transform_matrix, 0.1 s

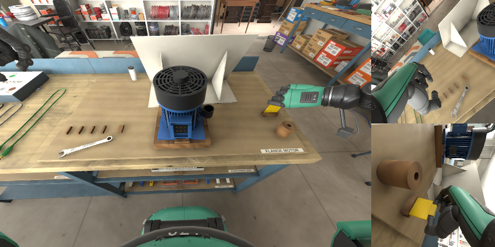R 513 -376 80, 77 0 -64, 0 100 0, 15, tips 17 23 107, 18 63 108, 6 43 66, -10 40 58, -21 40 53. L 380 325 274, -1 0 -100, -98 18 1, 13, tips 17 -27 106, 18 -67 108, 6 -43 74, -10 -40 66, -22 -39 59. Base. Head -2 43. Camera 145 -3 410, 62 -2 -78, -3 -100 0
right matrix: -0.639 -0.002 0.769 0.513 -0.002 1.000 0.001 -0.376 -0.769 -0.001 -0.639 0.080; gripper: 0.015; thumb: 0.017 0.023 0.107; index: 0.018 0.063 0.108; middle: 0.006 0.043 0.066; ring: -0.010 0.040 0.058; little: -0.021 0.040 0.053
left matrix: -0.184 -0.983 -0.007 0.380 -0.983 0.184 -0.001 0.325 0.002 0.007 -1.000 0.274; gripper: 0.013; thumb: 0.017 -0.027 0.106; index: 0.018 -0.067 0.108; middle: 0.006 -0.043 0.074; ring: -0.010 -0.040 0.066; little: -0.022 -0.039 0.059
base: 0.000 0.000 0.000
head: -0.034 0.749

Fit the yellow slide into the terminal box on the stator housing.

right matrix: -0.638 -0.001 0.770 0.514 -0.001 1.000 0.000 -0.376 -0.770 -0.001 -0.638 0.092; gripper: 0.000; thumb: 0.017 0.025 0.106; index: 0.019 0.055 0.105; middle: 0.006 0.043 0.064; ring: -0.010 0.041 0.057; little: -0.021 0.041 0.052
left index: 0.018 -0.067 0.107; ring: -0.010 -0.040 0.065; little: -0.022 -0.039 0.060
